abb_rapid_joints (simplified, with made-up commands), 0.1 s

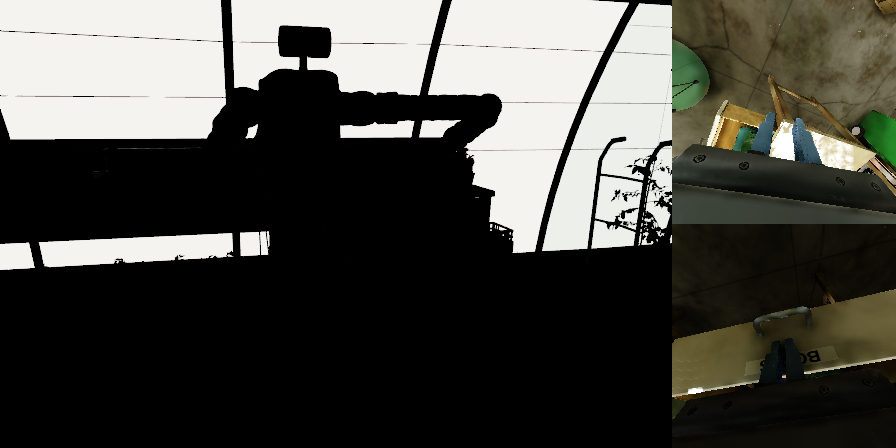R joints 51 26 -101 124 20 -94 103, 466 47 749, 43 -1 -90, 1 100 0, 7. L joints 108 83 -121 129 73 -68 -27, 589 451 998, 22 -1 -98, 94 25 21, 26. Torso joints 754. Base. Camera 2051 -315 1282, -95 22 -23, 22 97 1
T_ROB_R: MoveAbsJ [51.0,25.9,-101.4,124.2,20.1,-94.1,102.6], v10, fine, tool0;
T_ROB_R: g_MoveTo 6.5;
T_ROB_L: MoveAbsJ [107.5,82.7,-121.2,128.6,73.4,-68.5,-26.6], v10, fine, tool0;
T_ROB_L: g_MoveTo 25.8;
Set_torso [754.0];
Set_base [0.0,0.0,0.0];

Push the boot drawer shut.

T_ROB_R: MoveAbsJ [52.7,26.1,-100.7,121.2,19.8,-91.5,100.8], v300, fine, tool0;
T_ROB_R: g_MoveTo 8.2;
T_ROB_L: MoveAbsJ [107.5,82.7,-121.2,128.6,73.4,-68.4,-26.6], v10, fine, tool0;
